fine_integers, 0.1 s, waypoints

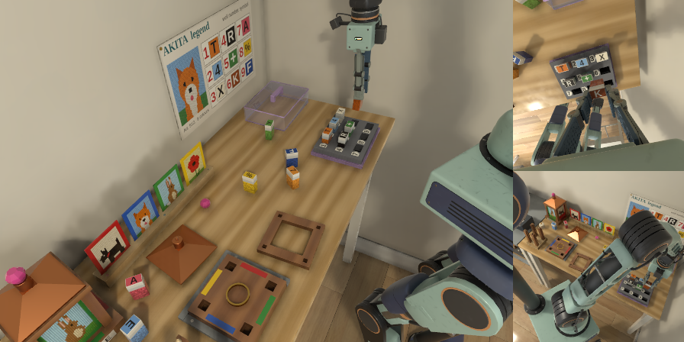R 457 -44 161, -10 -4 -99, 49 -87 -1, 31. Base. Camera -118 617 642, 65 -35 -68, -53 -85 -6
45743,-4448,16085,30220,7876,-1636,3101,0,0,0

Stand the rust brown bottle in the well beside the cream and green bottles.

47675,-6570,9766,30161,7978,-1601,2678,-12,0,1
